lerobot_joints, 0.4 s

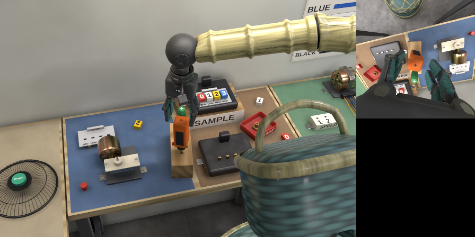R joints 125 30 69 109 118 79 -76, 651 -12 1112, -1 0 -100, 54 84 0, 61. Torso joints 618. Camera -137 248 1950, 66 -21 -72, -29 -96 1
{"j1.pos": 124.6, "j2.pos": 29.5, "j3.pos": 68.7, "j4.pos": 108.7, "j5.pos": 118.1, "j6.pos": 78.8, "j7.pos": -76.4, "grip.pos": 54, "t1.pos": 617.6}

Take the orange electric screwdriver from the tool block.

{"j1.pos": 124.0, "j2.pos": 29.6, "j3.pos": 68.5, "j4.pos": 107.8, "j5.pos": 117.4, "j6.pos": 79.4, "j7.pos": -79.0, "grip.pos": 54, "t1.pos": 617.7}
